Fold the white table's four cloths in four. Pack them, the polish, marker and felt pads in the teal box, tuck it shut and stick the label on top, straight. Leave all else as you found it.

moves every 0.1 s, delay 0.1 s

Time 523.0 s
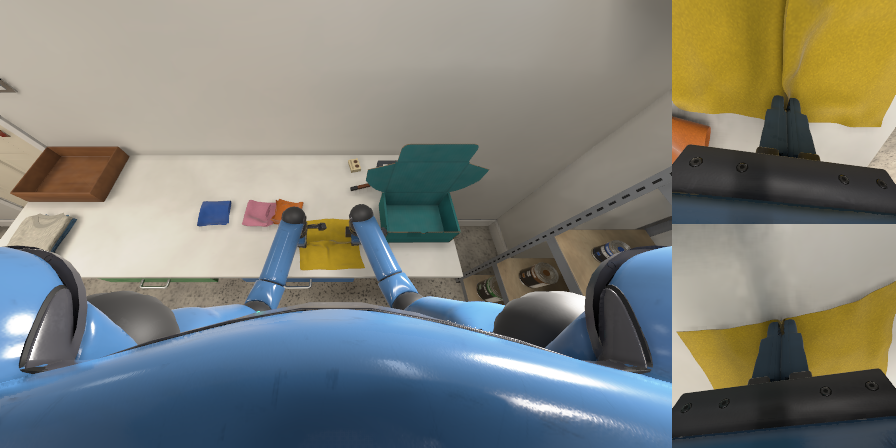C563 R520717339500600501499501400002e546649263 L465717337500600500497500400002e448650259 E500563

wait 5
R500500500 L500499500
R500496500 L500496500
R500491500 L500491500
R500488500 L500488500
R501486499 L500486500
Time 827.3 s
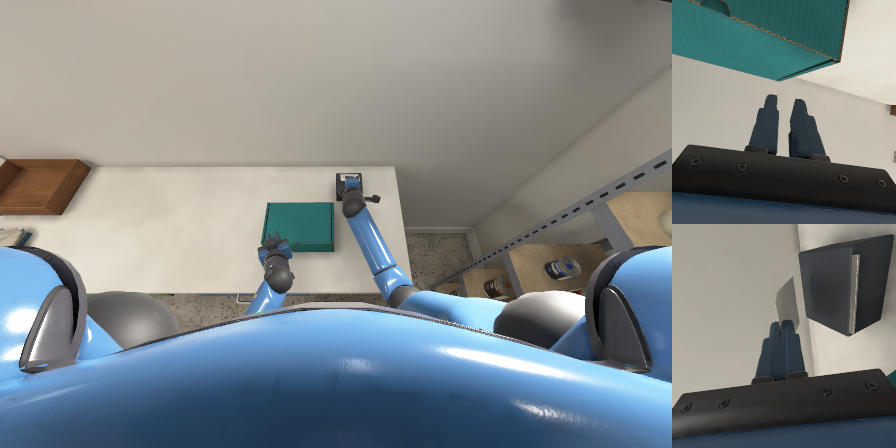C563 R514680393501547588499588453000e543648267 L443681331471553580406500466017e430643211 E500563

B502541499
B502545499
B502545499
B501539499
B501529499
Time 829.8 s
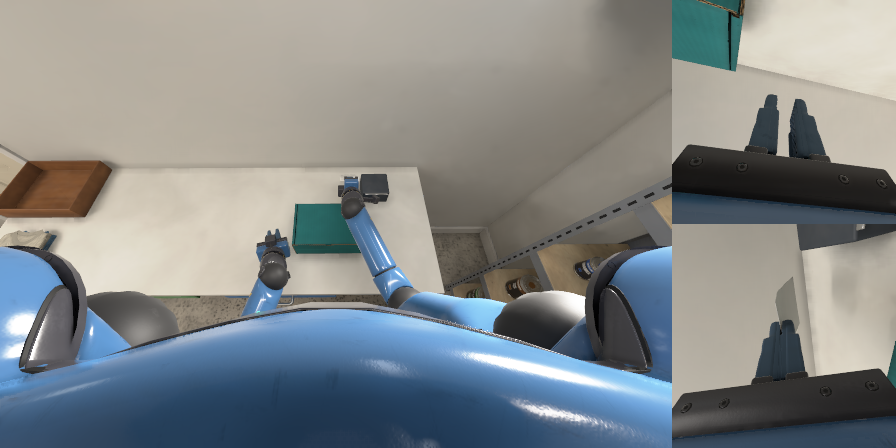C563 R513679391501547588499588453000e544648266 L444681334480555581403496478017e433643210 E500563

R495497493 L503496511496515503500
R495497492 L504497511495515503500
R495498491 L504497511495515503500
R494498491 L504498511496515503500
R494498491 L505498510496515504500
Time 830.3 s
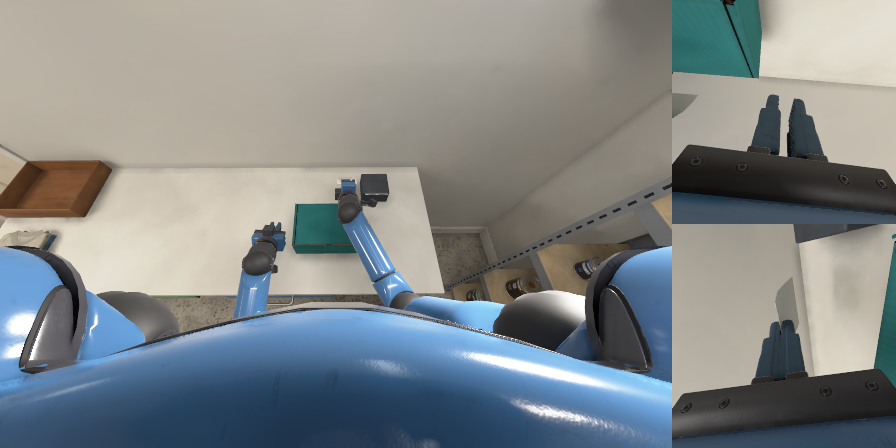C563 R510678387501547588499588453000e544649263 L446679341499561579401491506014e443645214 E500563

R495498490 L505499510496515504497
R495498490 L504499510495515503500
R494499490 L504499509495515503496
R494499490 L505500509496515503500
R494499489 L505500509496515503500
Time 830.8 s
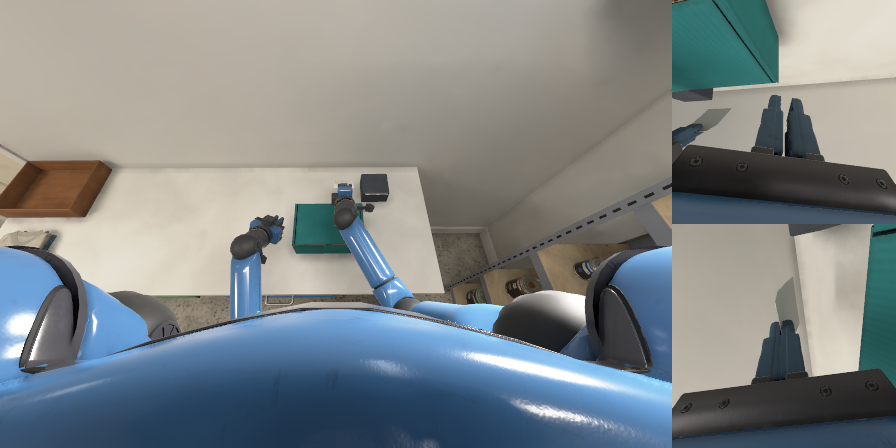C563 R507677381501547588499588453000e545650260 L449678346517568571407486535010e447648224 E500563

R495500488 L505499509495515503500
R495500488 L504500509495515503500
R494499488 L504501508496514503500
R494499488 L505501508496514503503
R494500488 L506501508495515503503
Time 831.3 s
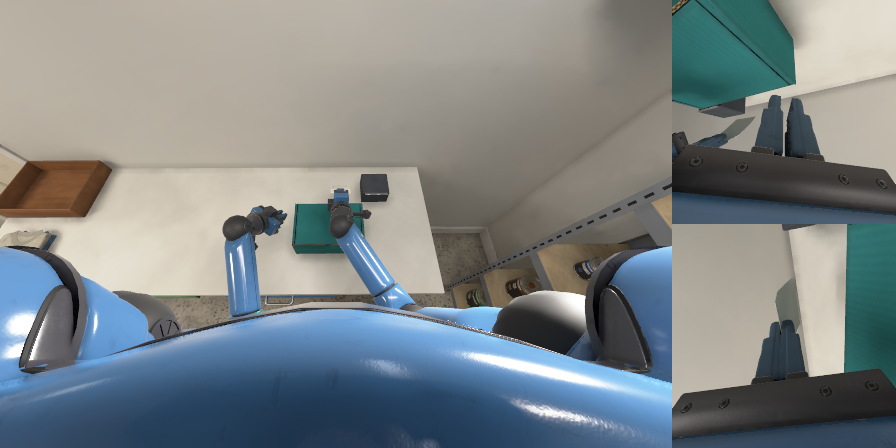C563 R504677375501547588499588453000e546650256 L452679351531575559422485561010e446651238 E500563

R494501487 L506501508495516503503
R493501486 L508501508495516504503
R494500486 L509502507495515504496
R494500485 L511502507495515503500
R494501484 L512503507496515503496
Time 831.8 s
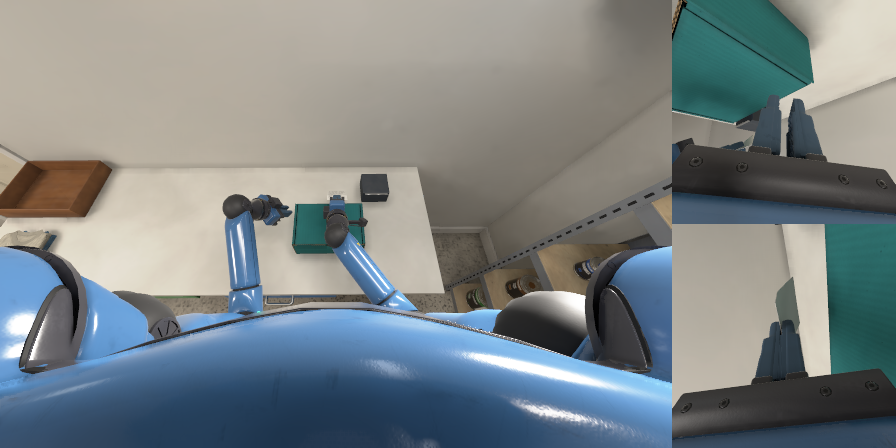C563 R501677367501547588499588453000e548651252 L456680355541582541444487582013e444651253 E500563

R493501484 L513503507496516503500
R493502483 L513504506495516503500
R493502482 L514504506495515503500
R493502482 L515504506495515503497
R493502482 L516505506495516503500
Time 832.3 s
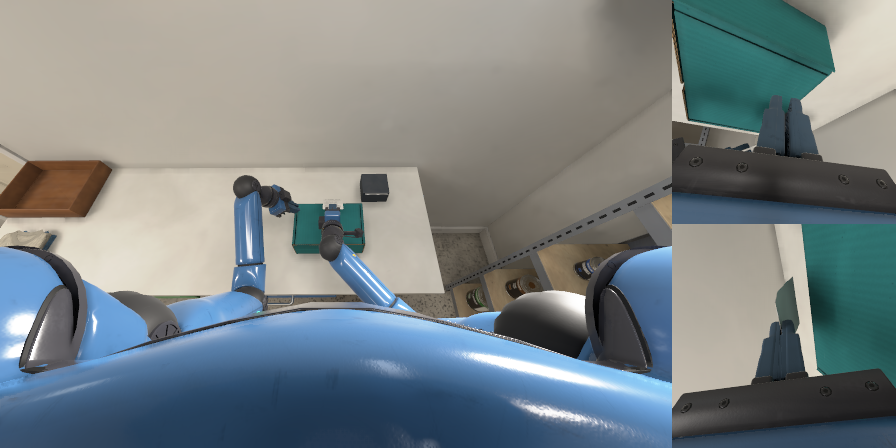C563 R497678358501547588499588453000e550651248 L463682359545587520472493596008e443649268 E500563

R493502481 L516505507496516504500
R493502481 L516505507496515504500
R494503482 L515505505496514503500
R496502489 L509503503497509502500
L503500501
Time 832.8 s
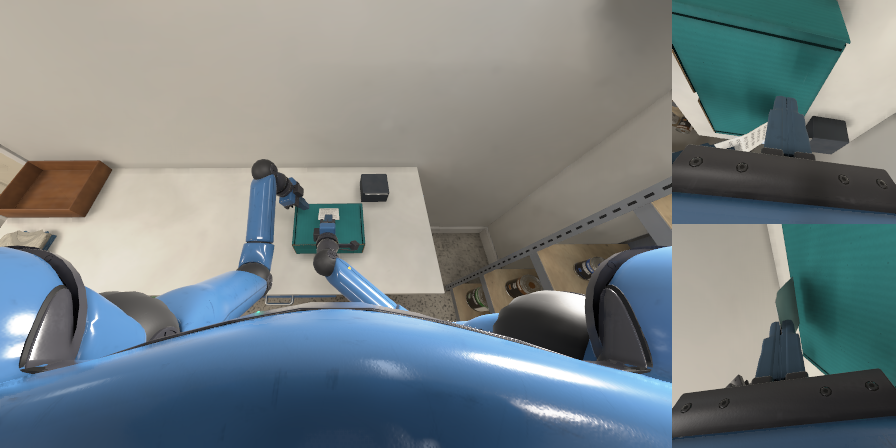C563 R493679348501547588499588453000e553651245 L472685362542591500500500600000e445644282 E500563

hold
hold
hold
hold
L500500500
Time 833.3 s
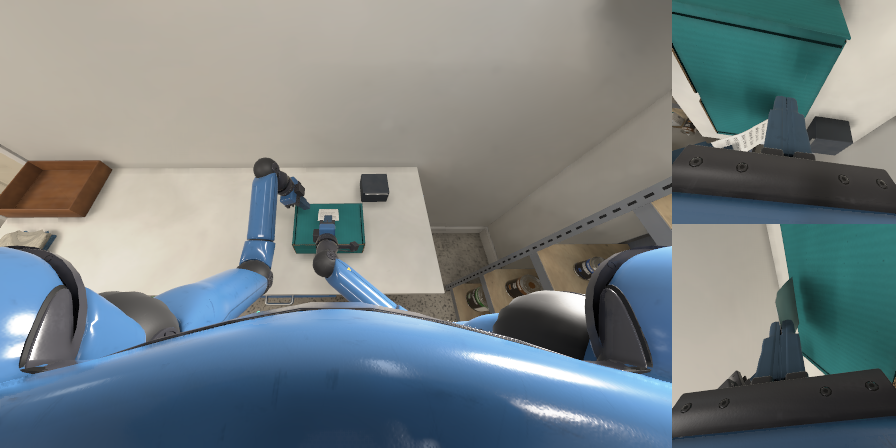C563 R493679348501547588499588453000e554651245 L472685362542591500501500600000e446643283 E500563

L499501500
hold
hold
L500499500
hold
R500502499 L502500500500500501500
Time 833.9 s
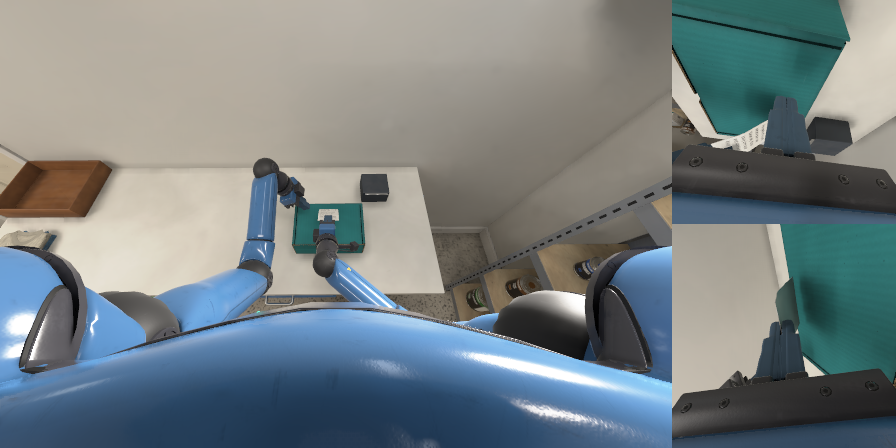C563 R493679348501547588499588453000e554651245 L472685362542591500501500600000e446643283 E500563

R500505499 L505500501500500504500
R500508499 L509501502500500506500
R501509500 L511501502500500507500
R501510499 L512502502500500508500
R500510497 L513503502500500508500
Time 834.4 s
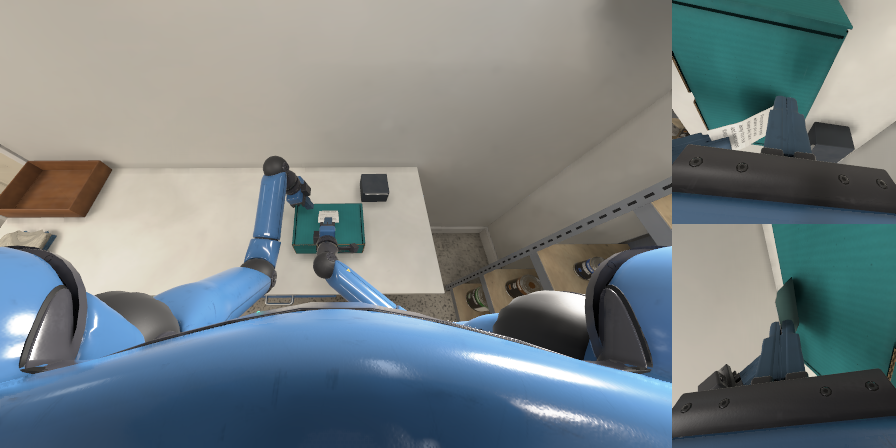C563 R493683348501547588499588453000e554651244 L476686363533594500501500600000e448643284 E500563

R500511494 L515505501500500509500
R500511493 L516505501500500509500
R500511494 L516505501500500509500
R500510495 L516506501500500508500
R500509496 L515506501500500508500
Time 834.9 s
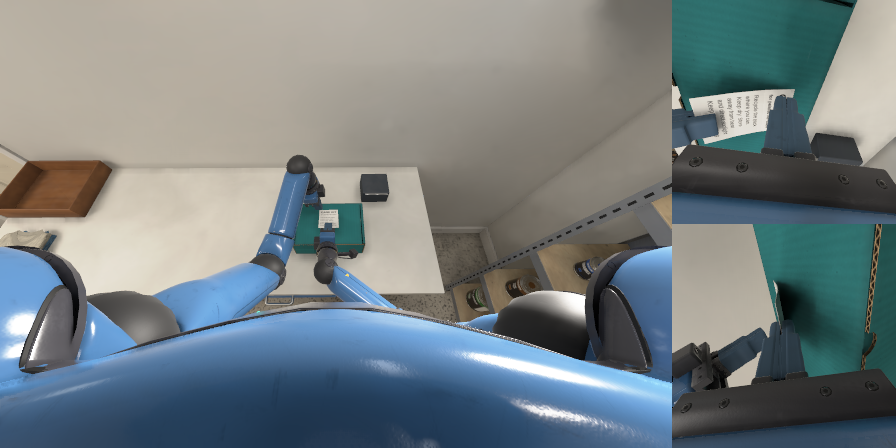C563 R493689345501547588499588453000e554651244 L484688364517599500501500600000e454641287 E500563

R500508497 L513506500500500508500
R500507498 L511505500501500507500
R500507498 L509505500501500505500
R500506498 L507505500500500504500
R500505498 L505505500500500505500
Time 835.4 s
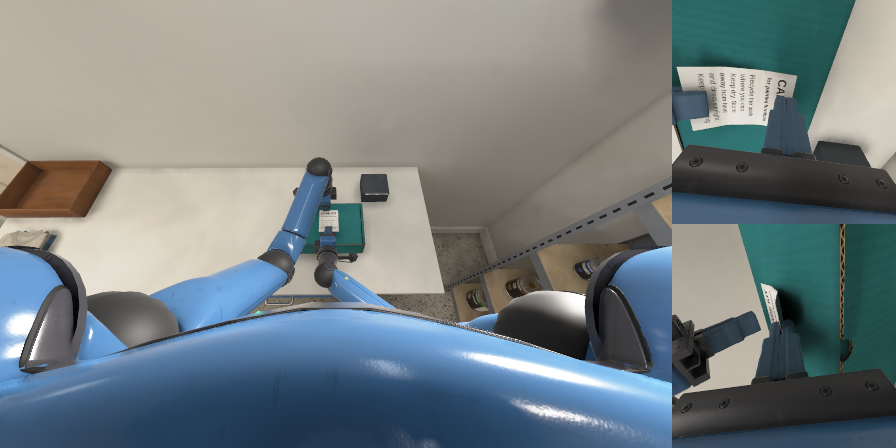C563 R493693343501547588499588453000e555651244 L490692364504600500501500600000e460639289 E500563

R500504499 L503504500500500504500
hold
hold
hold
L500505500
